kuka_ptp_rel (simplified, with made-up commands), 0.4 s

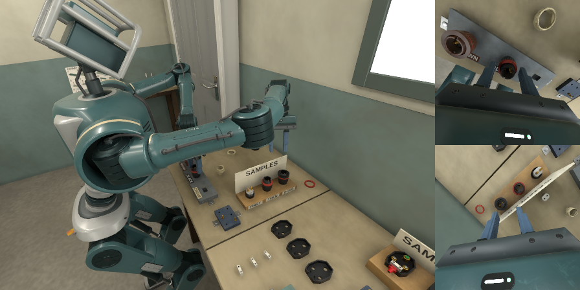R joints 100 23 -100 68 -84 102 -18, 545 -187 172, -12 -23 -97, -88 48 -1, 38. L joints 100 11 -111 122 -91 68 -52, 277 -1 66, 0 0 -100, 31 -95 0, 50. Torso joints 340. Base. Camera 103 -684 598, 33 79 -53, 90 -43 -8

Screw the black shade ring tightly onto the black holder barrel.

L: PTP_REL {A1 1.53, A2 0.69, A3 1.93, A4 0.44, A5 2.47, A6 1.27, A7 -0.25}
L: GRIP(59.8)
